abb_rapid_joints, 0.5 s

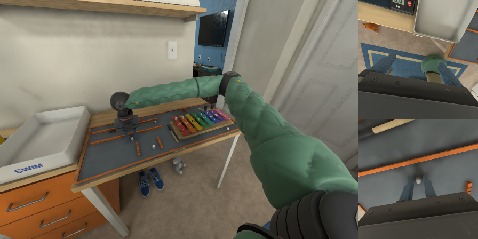R joints 96 30 -97 112 -87 84 -99, 675 6 787, 0 0 -100, 0 -100 0, 26. L joints 154 72 -131 114 114 -103 37, 590 485 1070, 0 0 -100, 0 -100 0, 110. Torso joints 447. Base. Head -24 34. Camera 141 -32 1225, 76 -34 -56, -40 -92 1
T_ROB_R: MoveAbsJ [96.5,30.2,-97.0,111.9,-86.7,84.1,-98.9], vmax, fine, tool0;
T_ROB_R: g_MoveTo 25.8;
T_ROB_L: MoveAbsJ [154.0,72.2,-130.7,113.6,113.8,-102.7,37.4], vmax, fine, tool0;
T_ROB_L: g_MoveTo 110.0;
Set_torso [446.9];
Set_base [0.0,0.0,0.0];
Set_head [-23.7,33.8];

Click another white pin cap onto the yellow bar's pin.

T_ROB_R: MoveAbsJ [96.2,30.2,-97.2,111.9,-86.9,84.0,-99.0], vmax, fine, tool0;
T_ROB_R: g_MoveTo 0.9;
